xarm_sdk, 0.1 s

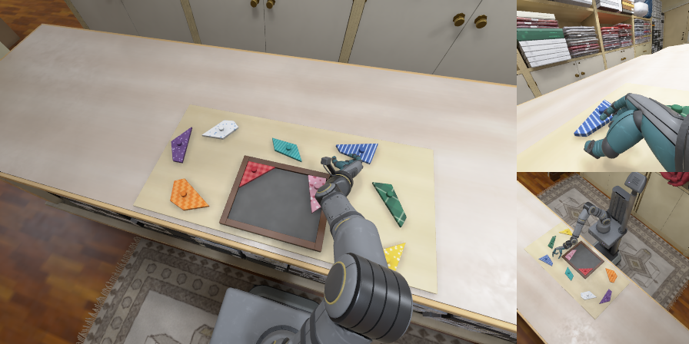R 632 -50 962, 75 36 -55, 43 -90 0, 26, tips 13 12 104, 13 66 105, 5 36 62. Base. Camera 174 44 1642, 44 20 -88, 29 -96 -7
arm.set_servo_cartesian([632.0, -50.4, 962.1, 179.7, -56.4, 25.6])
arm.set_gripper_position(278)
arm.move_thumb(12.8, 12.3, 104.3)
arm.move_index(12.9, 66.3, 105.4)
arm.move_middle(4.9, 36.4, 62.1)
base.move(0.0, 0.0, 0.0)

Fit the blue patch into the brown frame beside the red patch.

arm.set_servo_cartesian([653.8, -107.4, 959.7, 179.7, -56.3, 34.6])
arm.move_thumb(12.6, 12.5, 104.3)
arm.move_index(13.0, 65.5, 105.4)
arm.move_middle(4.9, 36.2, 61.8)
